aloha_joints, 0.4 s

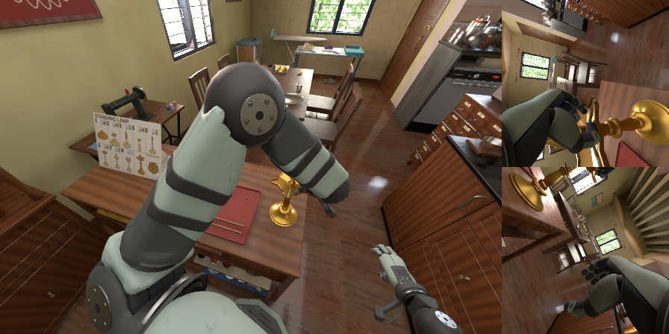R joints 114 55 12 128 -34 38 -107, 466 -219 950, 43 -1 -90, 78 50 37, 52, tips 13 7 104, 18 71 105, 4 71 105, -11 72 102. L joints 141 -9 38 109 50 0 2, 513 88 1077, 4 40 -92, -100 10 0, 9, tips 14 -24 91, 14 -55 92, 5 -36 62, -8 -34 55. Torso joints 814. Base. Head 33 46. Camera 122 41 1548, 58 38 -72, 54 -84 0
[2.465, -0.161, 0.662, 1.901, 0.870, -0.004, 0.033, 0.12, 0.014, -0.024, 0.091, 0.014, -0.055, 0.092, 0.005, -0.036, 0.062, -0.008, -0.034, 0.055, 1.983, 0.955, 0.208, 2.240, -0.593, 0.663, -1.875, 0.64, 0.013, 0.007, 0.104, 0.018, 0.071, 0.105, 0.004, 0.071, 0.105, -0.011, 0.072, 0.102, 0.814, 0.000, 0.000, 0.000, 0.570, 0.803]

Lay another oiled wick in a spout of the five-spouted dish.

[2.504, -0.159, 0.682, 1.889, 0.877, -0.053, 0.015, 0.12, 0.014, -0.024, 0.091, 0.014, -0.055, 0.092, 0.005, -0.037, 0.062, -0.008, -0.034, 0.055, 1.983, 0.956, 0.207, 2.241, -0.594, 0.663, -1.876, 0.64, 0.013, 0.007, 0.104, 0.018, 0.071, 0.105, 0.004, 0.071, 0.105, -0.011, 0.071, 0.102, 0.814, 0.000, 0.000, 0.000, 0.569, 0.803]
